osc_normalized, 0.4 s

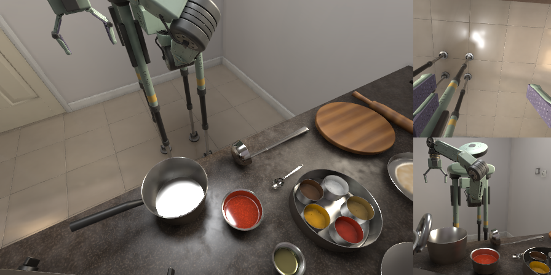R 316 -281 1128, 0 0 -100, 6 -100 0, 110. Camera 979 -236 1374, -59 26 -76, 46 89 -5

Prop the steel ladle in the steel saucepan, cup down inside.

[0.429, 0.507, -0.046, 0.006, -0.024, 0.471, 0.12]
